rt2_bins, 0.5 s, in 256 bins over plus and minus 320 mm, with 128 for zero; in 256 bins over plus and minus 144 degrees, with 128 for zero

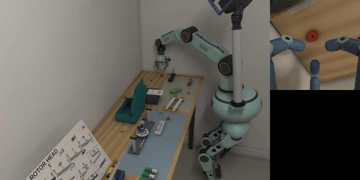R 539 -350 66, -1 1 -100, 81 58 0, 38, tips 0 -27 133, 24 13 132, -24 13 133. Base. Camera -10 1701 1040, 32 -81 -48, -94 -34 -6

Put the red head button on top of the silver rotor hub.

0 129 126 125 128 128 128 186 128 128 128 128 128 128 128 128 128 128 128 128
